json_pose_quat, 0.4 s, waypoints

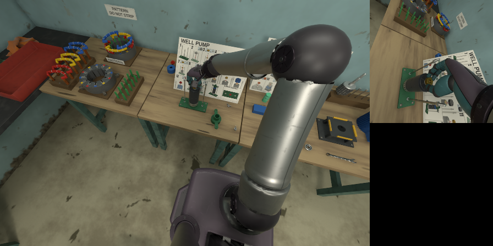R 550 281 175, 12 -7 -99, 47 88 0, 15, tips 13 32 124, 24 62 125, 6 63 125, -10 42 56, -22 41 51. Base. Head 17 61. Camera 4 173 777, 46 14 -88, 29 -96 0
{"arm": {"position": [0.550, 0.281, 0.175], "rotation": [0.065, 0.242, 0.968, -0.018], "gripper": 0.015, "thumb": [0.013, 0.032, 0.124], "index": [0.024, 0.062, 0.125], "middle": [0.006, 0.063, 0.125], "ring": [-0.010, 0.042, 0.056], "little": [-0.022, 0.041, 0.051]}, "base": [0.000, 0.000, 0.000], "head": [0.291, 1.066]}

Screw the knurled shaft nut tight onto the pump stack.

{"arm": {"position": [0.550, 0.281, 0.174], "rotation": [0.059, 0.498, 0.864, -0.038], "gripper": 0.001, "thumb": [0.016, 0.049, 0.119], "index": [0.023, 0.055, 0.123], "middle": [0.005, 0.055, 0.121], "ring": [-0.010, 0.043, 0.056], "little": [-0.022, 0.042, 0.051]}}
